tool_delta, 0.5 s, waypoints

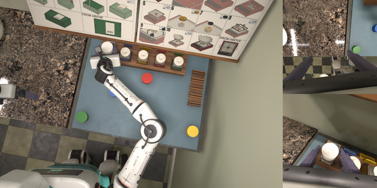R -165 1027 391, -7 70 71, 99 -1 11, 69. L -500 879 120, 0 100 0, 100 0 -2, 128. Base. Camera 1158, 1 99 15, 100 -1 0

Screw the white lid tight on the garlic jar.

R500500500547501454500 L500500500 B500500500
